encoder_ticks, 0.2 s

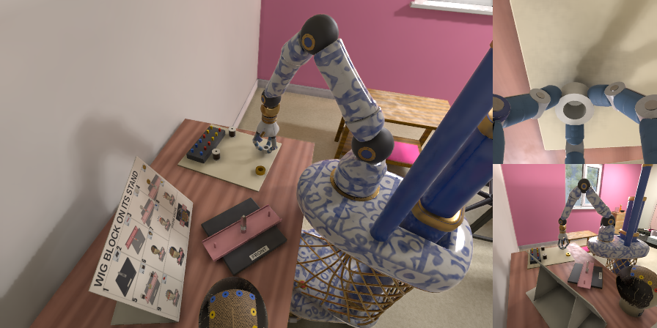R joints 1 36 -14 120 19 26 -6, 445 -88 39, 0 0 -100, 92 -39 0, 28, tips 0 -22 145, 19 10 145, -19 11 146. Torso joints 516. Base. Camera 51 697 823, 37 -59 -71, -84 -55 2
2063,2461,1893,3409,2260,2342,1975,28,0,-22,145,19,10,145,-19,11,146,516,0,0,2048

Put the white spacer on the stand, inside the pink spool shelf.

2034,2431,1890,3432,2246,2348,1982,13,0,-12,141,5,3,139,-4,3,138,516,0,0,2048
